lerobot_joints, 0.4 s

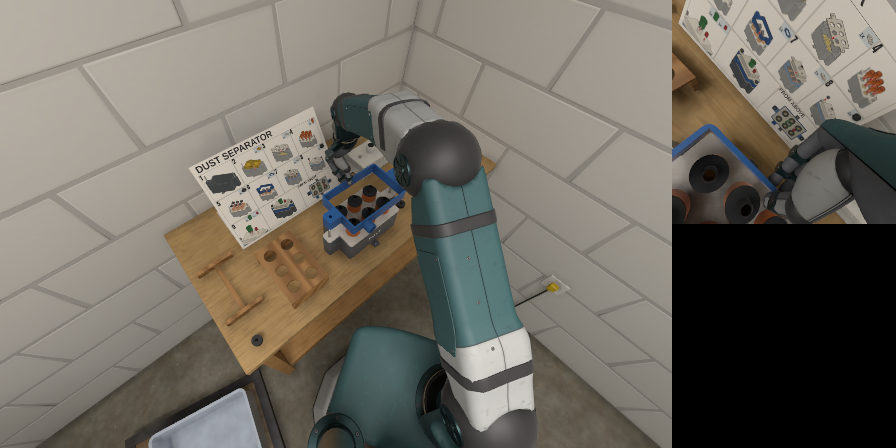R joints -38 47 74 51 -26, 528 362 187, -17 -47 -86, 41 76 -50, 4, tips 15 33 124, 21 52 125, 4 53 124. Torso joints 709. Base. Head 21 58. Camera 5 198 826, 49 19 -85, 35 -94 0
{"j1.pos": -37.9, "j2.pos": 46.9, "j3.pos": 74.2, "j4.pos": 51.1, "j5.pos": -26.2, "grip.pos": 4, "thumb_x.pos": 14.7, "thumb_y.pos": 33.2, "thumb_z.pos": 123.8, "index_x.pos": 21.0, "index_y.pos": 52.4, "index_z.pos": 125.4, "middle_x.pos": 3.8, "middle_y.pos": 52.5, "middle_z.pos": 124.4, "t1.pos": 709.0, "forward.pos": 0.0, "left.pos": 0.0, "turn_left.pos": 0.0, "pan.pos": 20.6, "tilt.pos": 58.3}

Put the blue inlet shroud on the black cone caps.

{"j1.pos": -38.1, "j2.pos": 45.7, "j3.pos": 77.0, "j4.pos": 47.9, "j5.pos": -26.3, "grip.pos": 0, "thumb_x.pos": 16.5, "thumb_y.pos": 46.1, "thumb_z.pos": 120.1, "index_x.pos": 20.1, "index_y.pos": 43.2, "index_z.pos": 122.2, "middle_x.pos": 4.3, "middle_y.pos": 48.6, "middle_z.pos": 123.3, "t1.pos": 709.0, "forward.pos": 0.0, "left.pos": 0.0, "turn_left.pos": 0.0, "pan.pos": 20.6, "tilt.pos": 58.3}
